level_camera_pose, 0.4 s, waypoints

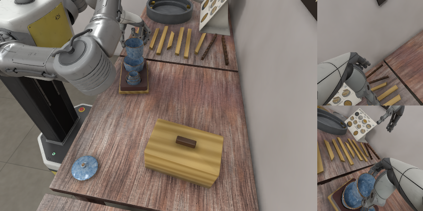R -88 442 732, 3 100 1, 93 -3 37, 75, tips 11 5 134, 26 96 135, 7 96 135, -11 47 60. L 139 302 896, 3 100 -1, -98 3 22, 104, tips 9 10 133, 25 -112 135, 6 -113 135, -11 -113 131. Camera 608, 2 76 65, 100 -3 0
R478610433503600501593497537075t500500500i500500500m500500500r500500500 L535576474503600499402503522104t500500500i500500500m500500500r500500500

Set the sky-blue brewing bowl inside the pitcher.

R476614433502600501593498537060t500514500i499493500m500494499r500499500
